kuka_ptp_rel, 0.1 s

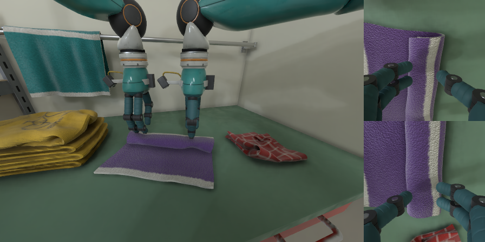R joints 92 33 -77 80 90 -85 72, 494 -27 922, 0 0 -100, 100 -10 0, 33, tips 0 -26 146, 12 24 147, -12 24 146. L joints 107 43 -105 83 110 -65 -132, 516 106 923, 0 -1 -100, 99 -12 1, 33, tips 0 25 145, 12 -24 146, -12 -24 147. Torso joints 482. Base. Head 0 24. Camera 201 0 1072, 91 0 -41, 0 -100 0

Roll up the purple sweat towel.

R: PTP_REL {A1 0.03, A2 -1.11, A3 0.01, A4 -3.13, A5 0.52, A6 -0.61, A7 -1.73}
R: GRIP(32.7)
L: PTP_REL {A1 -0.67, A2 -1.37, A3 0.46, A4 -3.10, A5 0.83, A6 -1.45, A7 -2.09}
L: GRIP(32.7)
